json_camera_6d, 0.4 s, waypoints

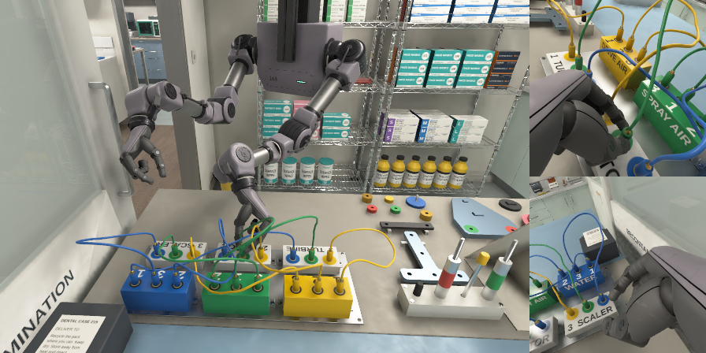R -271 0 750, 60 80 2, -62 48 -62, 11, tips 15 28 124, 22 65 125, 5 44 74, -11 40 66, -27 38 59. L -45 164 702, -35 91 -22, -93 -31 20, 1, tips 13 -33 124, 21 -53 125, 5 -45 63, -12 -43 56, -28 -40 51. Base. Camera 537, 1 -88 -48
{"right": {"position": [-0.271, 0.000, 0.750], "rotation": [0.503, -0.359, -0.786, -0.625, 0.478, -0.618], "gripper": 0.011, "thumb": [0.015, 0.028, 0.124], "index": [0.022, 0.065, 0.125], "middle": [0.005, 0.044, 0.074], "ring": [-0.011, 0.040, 0.066], "little": [-0.027, 0.038, 0.059]}, "left": {"position": [-0.045, 0.164, 0.702], "rotation": [-0.117, -0.274, -0.954, -0.928, -0.312, 0.204], "gripper": 0.001, "thumb": [0.013, -0.033, 0.124], "index": [0.021, -0.053, 0.125], "middle": [0.005, -0.045, 0.063], "ring": [-0.012, -0.043, 0.056], "little": [-0.028, -0.040, 0.051]}, "base": [0.000, 0.000, 0.000]}

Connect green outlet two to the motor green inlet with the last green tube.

{"right": {"position": [-0.271, 0.000, 0.751], "rotation": [0.503, -0.358, -0.787, -0.625, 0.478, -0.617], "gripper": 0.011, "thumb": [0.015, 0.028, 0.124], "index": [0.022, 0.065, 0.125], "middle": [0.005, 0.044, 0.073], "ring": [-0.012, 0.040, 0.066], "little": [-0.027, 0.038, 0.060]}, "left": {"position": [-0.047, 0.162, 0.702], "rotation": [-0.122, -0.260, -0.958, -0.929, -0.309, 0.203], "gripper": 0.002, "thumb": [0.013, -0.032, 0.124], "index": [0.021, -0.054, 0.125], "middle": [0.005, -0.045, 0.063], "ring": [-0.012, -0.043, 0.056], "little": [-0.027, -0.039, 0.052]}, "base": [0.000, 0.000, 0.000]}
